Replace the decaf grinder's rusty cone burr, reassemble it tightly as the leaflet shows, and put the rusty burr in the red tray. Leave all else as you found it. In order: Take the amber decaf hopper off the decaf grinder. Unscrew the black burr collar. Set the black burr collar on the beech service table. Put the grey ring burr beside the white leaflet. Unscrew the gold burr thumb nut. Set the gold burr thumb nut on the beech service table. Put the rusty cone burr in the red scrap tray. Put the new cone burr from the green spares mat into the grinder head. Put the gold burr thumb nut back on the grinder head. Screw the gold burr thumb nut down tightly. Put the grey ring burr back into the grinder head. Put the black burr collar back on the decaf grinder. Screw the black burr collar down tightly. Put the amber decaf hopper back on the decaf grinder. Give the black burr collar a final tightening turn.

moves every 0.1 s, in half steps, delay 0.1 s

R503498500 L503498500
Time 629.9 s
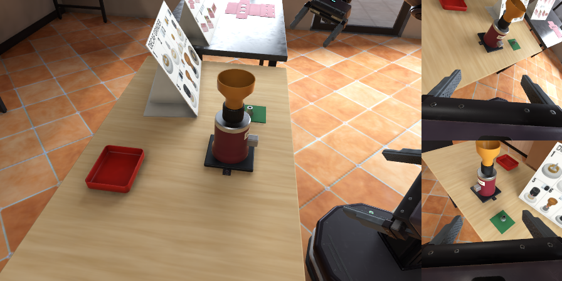C542 R577589471437560450430484569110e688575513 L567591330463558573564459565110e668553278

B504500500
B513500500
B525500500
B536500500
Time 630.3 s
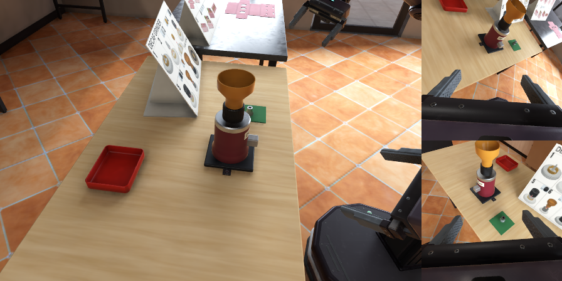C542 R573588471437560450430484570110e682575513 L563591329463558573564459565110e662553278

B543500500
B546500500
B544500501
R507498502 B537500501
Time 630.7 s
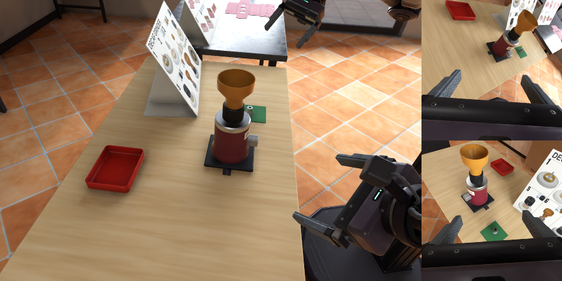C542 R551589467438560450430485569110e662575510 L541592326463558573564459565110e643553275

B527500500
B515500500
hold
hold
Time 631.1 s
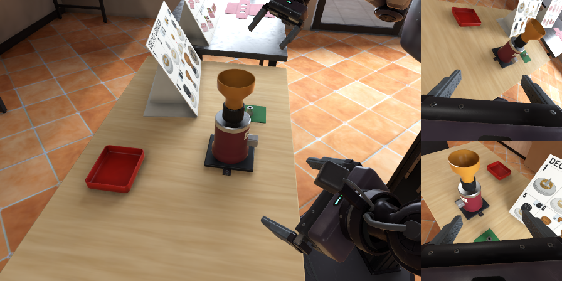C542 R544589466438560450430485569110e656575508 L534591325463558573564459565110e636552273

hold
hold
hold
hold
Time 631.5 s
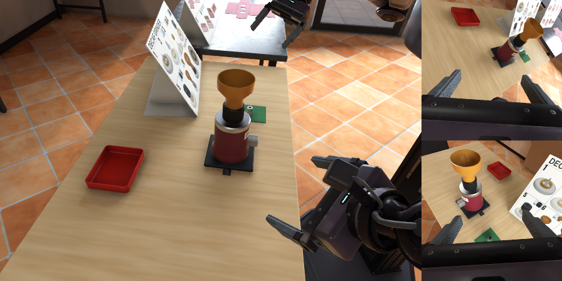C542 R544589466437560450430485569110e655575509 L535591325463558573564459565110e636553274

hold
hold
hold
hold
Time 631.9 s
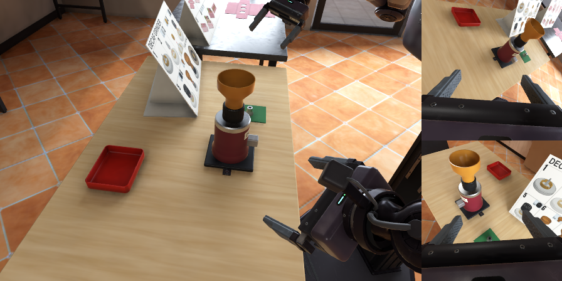C542 R544589466437560450430484569110e655575509 L535591325463558573564459565110e636553274

R500502500 L501502502
R500510500e497510503 L501510502e496512501
R501522502e497524503 L501522502e497526500
R504532502e497536503 L503532500e497538500
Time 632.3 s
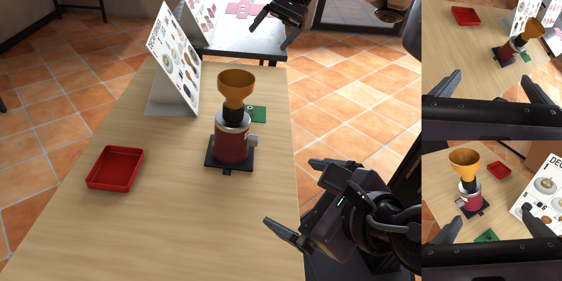C542 R544591466437560450430485569110e655578509 L535594325463558573564459565110e636555274

R503542500e498542501 L503542500e498544501
R503552500e502544496 L503552500e497546503
R501548502e500542497 L503548500e497544503
R501540502e498538501 L501540502e497540500
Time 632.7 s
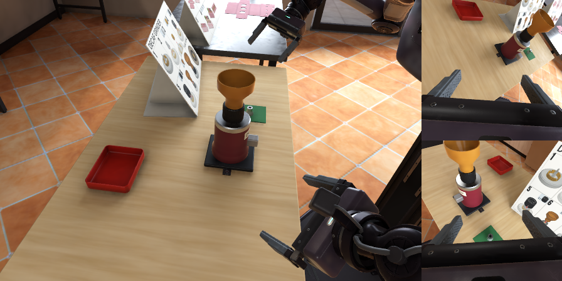C542 R544602466437560450430484569110e656587508 L535605325463558573564459565110e636565274

R503538500e497538503 L501536502e497540500
R503540500e498540501 L503538500e497542500
R503538500e497540503 L503536500e497542500
R503540500e497542503 L503540500e497544500
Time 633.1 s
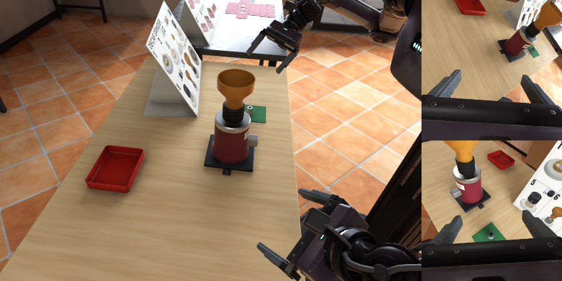C542 R544611466437560450430484569110e656596508 L535613325463558573564459565110e636574274

R501542502e497544500 L503542500e498546501
R501540502e497540500 L501540502e497542503
R503536500e498536501 L501536502e497538500
R503536500e497538503 L503534500e497538500
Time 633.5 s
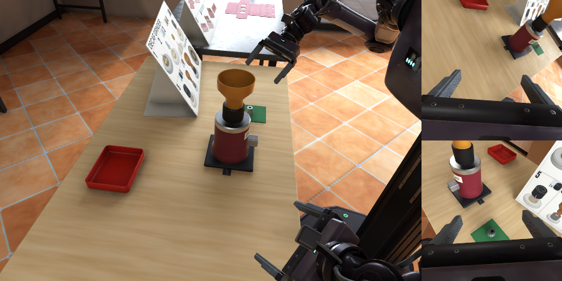C542 R544620466437560450430485569110e656605508 L535623325463558573564459565110e636583274

R501538502e497540503 L503536500e497540500
R501536502e497540503 L501536502e497542500
R503530500e494538505 L501530502e497540500
R503518500e492528507 L503516500e497530500
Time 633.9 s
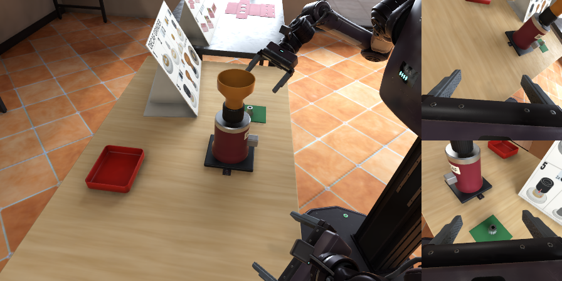C542 R544628466437560450430485569110e655614508 L535630325463558573564459565110e636591274

L503504500
hold
hold
hold
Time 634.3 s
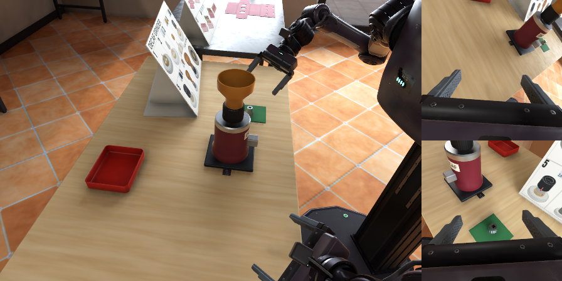C542 R544628466437560450430484569110e655615509 L535631325463558573564459565110e636593274

hold
L501486526498500504500
L501468555495500507500
L502454581494500511500
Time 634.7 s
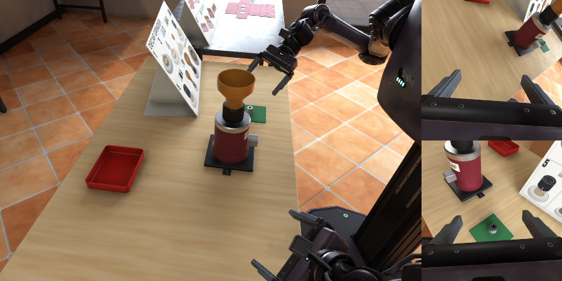C542 R544629466437560450430484569110e655615509 L535628330462558572565462566110e636593274

L501446595492502512500
L501444601491502514500
L501442601491500514500
L502442599493500514500
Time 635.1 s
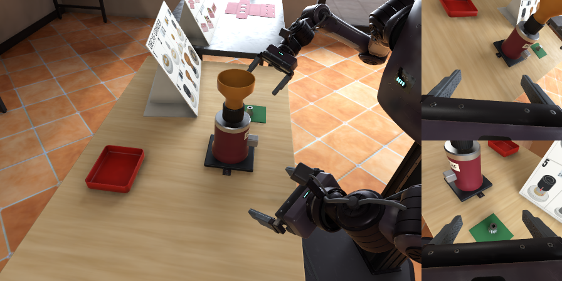C542 R544629467437560450430485569110e655615509 L534616352456559568568473568110e630596276

L501442601493502514500
L501444601491502514500
L499442599491500514500
L502442599492500512500
